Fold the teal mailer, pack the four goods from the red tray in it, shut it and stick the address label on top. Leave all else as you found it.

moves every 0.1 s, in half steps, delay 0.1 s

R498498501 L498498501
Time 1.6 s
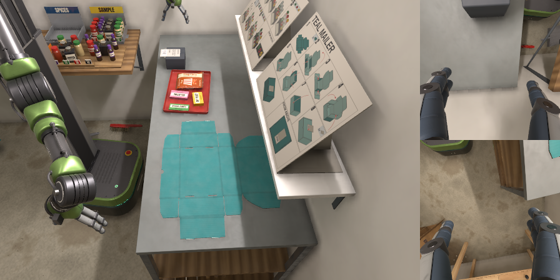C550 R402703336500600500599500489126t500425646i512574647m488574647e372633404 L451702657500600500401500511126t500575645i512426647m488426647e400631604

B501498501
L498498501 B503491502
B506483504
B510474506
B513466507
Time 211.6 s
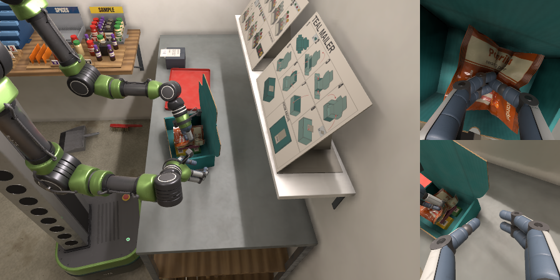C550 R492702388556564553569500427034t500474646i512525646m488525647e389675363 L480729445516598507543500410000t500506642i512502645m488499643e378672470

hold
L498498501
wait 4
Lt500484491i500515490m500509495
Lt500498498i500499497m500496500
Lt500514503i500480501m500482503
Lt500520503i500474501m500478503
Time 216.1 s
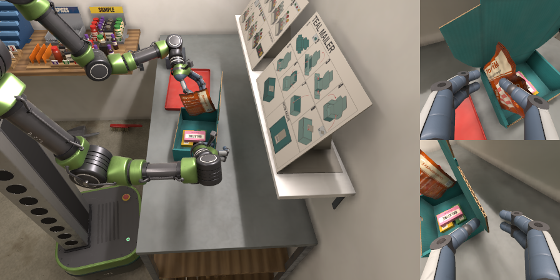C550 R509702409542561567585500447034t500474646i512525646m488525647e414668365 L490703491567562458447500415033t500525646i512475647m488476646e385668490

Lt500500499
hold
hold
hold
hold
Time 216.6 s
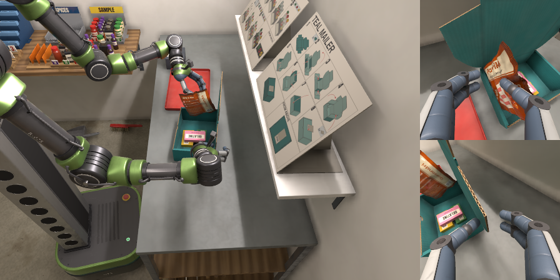C550 R509702409542561567585500447034t500474646i512525646m488525647e414668365 L490703491567562458447500415034t500526645i512475647m488476646e385668490

Lt500501500
Lt500501500
Lt500500501
Lt500499500
hold
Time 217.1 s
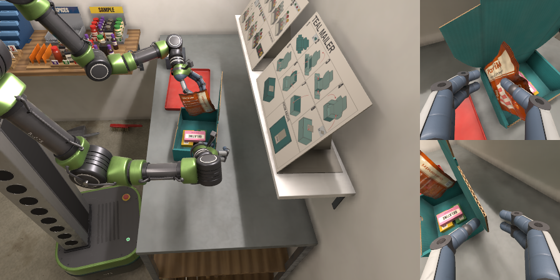C550 R509702409542561567585500447034t500474646i512525646m488525647e414668365 L490703491567562458447500415035t500527646i512475647m488476646e385668490

hold
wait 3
Lt500499499
hold
hold
hold
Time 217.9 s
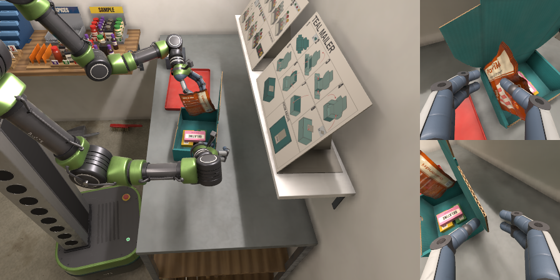C550 R509702409542561567585500447034t500474646i512525646m488525647e414668365 L490703491567562458447500415034t500526645i512475647m488476646e385668490

Lt500499500
hold
hold
hold
hold
hold
hold
Lt500499500
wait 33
Lt500499500
Lt500499500
Lt500499500
Lt500500499
Lt500500499
hold
hold
Lt500499500
hold
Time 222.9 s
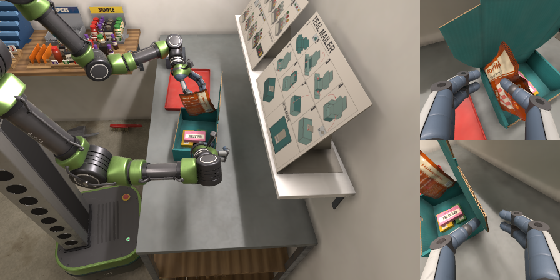C550 R509702409542561567585500447034t500474646i512525646m488525647e414668365 L490703491567562458447500415034t500527645i512475647m488476646e385668490

Lt500499501
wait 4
Lt500499499
hold
hold
Lt500499499
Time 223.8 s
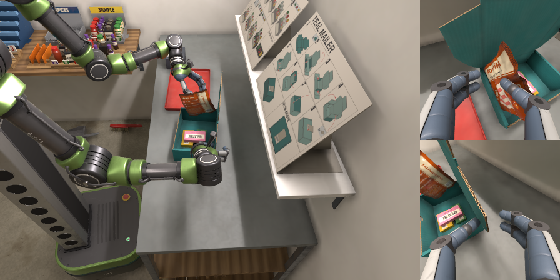C550 R509702409542561567585500447034t500474646i512525646m488525647e414668365 L490703491567562458447500415034t500526645i512475647m488476646e385668490

hold
hold
Lt500499500
hold
hold
hold
hold
hold
hold
hold
hold
hold
hold
hold
hold
hold
hold
hold
hold
hold
hold
hold
hold
Lt500499500
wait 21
Lt500500499
hold
hold
hold
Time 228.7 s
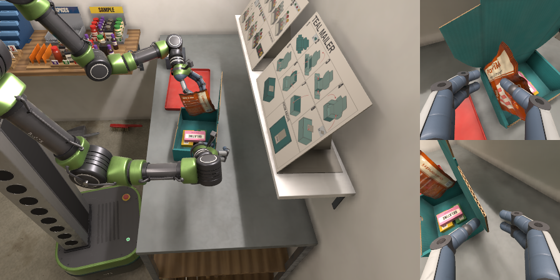C550 R509702409542561567585500447034t500474646i512525646m488525647e414668365 L490703491567562458447500415034t500527645i512475647m488476646e385668490

Lt500499500
hold
hold
hold
hold
hold
Lt500498500
hold
hold
Lt500499500
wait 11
Lt500499500
Lt500499500
Lt500500499
Lt500500499
hold
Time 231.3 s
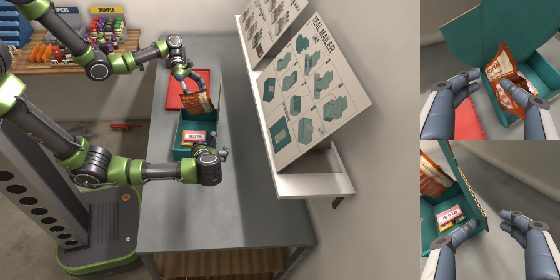C550 R509702409542561567585500447034t500474646i512525646m488525647e414668365 L490703491567562458447500415034t500526645i512475647m488476646e385668490

hold
Lt500499500
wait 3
Lt500499500
hold
hold
L495498491504490512500
L494498480506480524500t500499500
L494496474509472531500
L493494472510470533500
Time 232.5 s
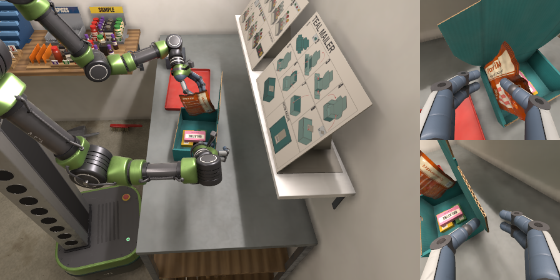C550 R509702409542561567585500447034t500474646i512525646m488525647e414668365 L490704490565567463452498413034t500526646i512475647m488476646e384669488

L494498474511470535500
L494500474509470536500t500499500
L494504476508470534500
L495508478508470534500
L495512478508472534500
